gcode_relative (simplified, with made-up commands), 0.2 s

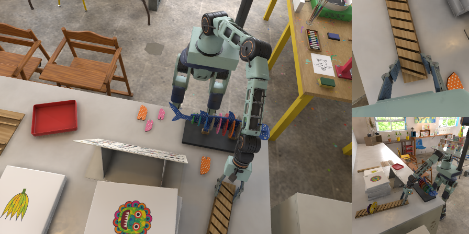R 763 162 35, 43 -6 -90, -15 -99 -1, 67. Base. Camera 1120 -94 1100, -55 -1 -83, -15 98 9

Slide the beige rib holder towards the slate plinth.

G91 G1 X-17.7 Y23.0 Z-0.4 A0.3 B0.2 C-3.8 S56.0
